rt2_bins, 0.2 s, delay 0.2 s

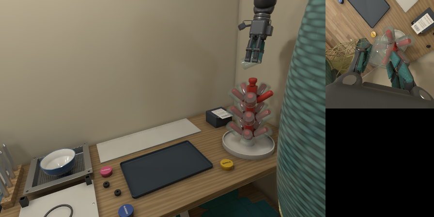R 494 -452 451, -2 29 -96, 18 -94 -28, 51. Camera 72 430 673, 70 -58 -42, -67 -74 -9

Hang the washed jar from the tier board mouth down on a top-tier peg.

0 97 121 108 128 143 110 162
